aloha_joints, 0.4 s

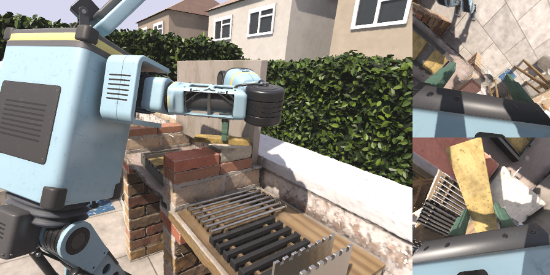R joints 94 85 -66 127 94 -98 117, 346 -400 265, -1 0 -100, 96 27 -1, 56. L joints 129 67 -78 124 115 -110 63, 342 308 400, 0 0 -100, 0 100 0, 110. Torso joints 464. Base. Camera -538 -707 506, 89 39 -26, 41 -91 5
[2.257, 1.173, -1.360, 2.170, 2.009, -1.923, 1.094, 1.00, 1.648, 1.479, -1.158, 2.216, 1.647, -1.718, 2.038, 0.51, 0.464, 0.000, 0.000, 0.000]

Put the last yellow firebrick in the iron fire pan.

[2.255, 1.175, -1.361, 2.172, 2.008, -1.921, 1.092, 1.00, 1.711, 1.083, -1.212, 2.078, 1.582, -1.782, 2.064, 0.41, 0.465, 0.000, 0.000, 0.000]
